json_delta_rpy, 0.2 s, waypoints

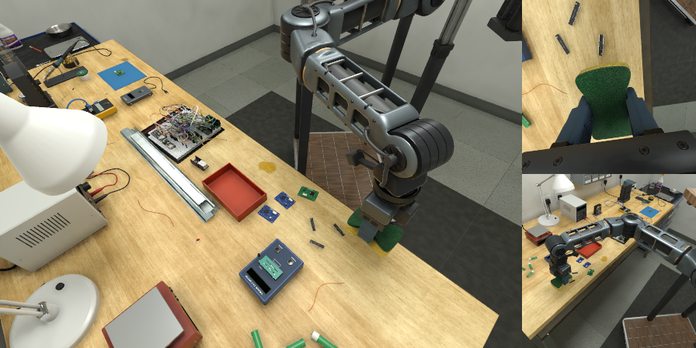R 882 -190 101, 0 -1 -100, -72 70 0, 45. Camera 1158 -374 603, -64 -8 -77, -4 100 -7

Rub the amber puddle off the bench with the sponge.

{"arm": {"position": {"x": -43.7, "y": -34.4, "z": 1.5}, "rotation": {"roll": 0.4, "pitch": 0.3, "yaw": 0.1}, "grip": 0.46}}
